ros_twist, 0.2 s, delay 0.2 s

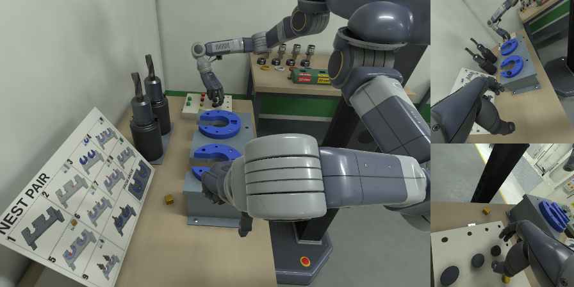R 408 -288 73, 0 0 -100, -64 77 0, 52, tips 15 13 124, 23 81 126, 6 80 125, -10 40 66, -21 39 59. L 345 478 291, 0 0 -100, -34 94 0, 73, tips 14 -3 124, 24 -90 125, 6 -91 125, -10 -40 66, -21 -39 60. Base. Camera 379 738 656, 1 -77 -64, -100 -5 3

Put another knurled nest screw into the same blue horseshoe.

right_twist: {linear: {x: 0.002, y: -0.001, z: -0.034}, angular: {x: 0.00, y: 0.00, z: 0.00}}
right_gripper: {position: 0.042}
right_thumb: {thumb_x: 0.000, thumb_y: 0.031, thumb_z: 0.000}
right_index: {index_x: -0.004, index_y: -0.022, index_z: 0.004}
right_middle: {middle_x: 0.000, middle_y: -0.025, middle_z: 0.000}
right_ring: {ring_x: 0.000, ring_y: 0.000, ring_z: 0.000}
right_little: {little_x: 0.000, little_y: 0.000, little_z: 0.000}
left_twist: {linear: {x: 0.000, y: 0.000, z: 0.000}, angular: {x: 0.00, y: 0.00, z: 0.00}}
left_gripper: {position: 0.073}
left_thumb: {thumb_x: 0.000, thumb_y: 0.000, thumb_z: 0.000}
left_index: {index_x: 0.000, index_y: 0.000, index_z: 0.000}
left_middle: {middle_x: 0.000, middle_y: 0.000, middle_z: 0.000}
left_ring: {ring_x: 0.000, ring_y: 0.000, ring_z: 0.000}
left_little: {little_x: 0.000, little_y: 0.000, little_z: 0.000}
cmd_vel: {linear: {x: 0.000, y: 0.000}, angular: {z: 0.00}}
